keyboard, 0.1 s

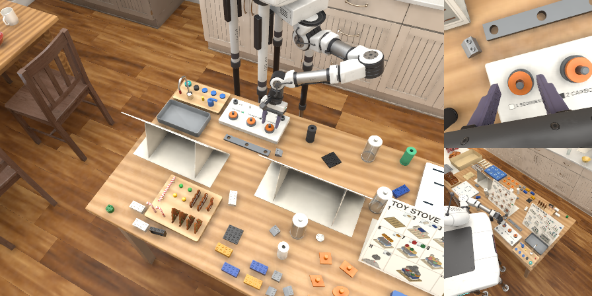R 119 1327 1032, -14 96 -25, -87 1 49, 55. Base. Camera 2249, -6 82 56, 100 8 0

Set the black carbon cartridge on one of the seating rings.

> d13 r14 s3 i1 e4 l1 z3
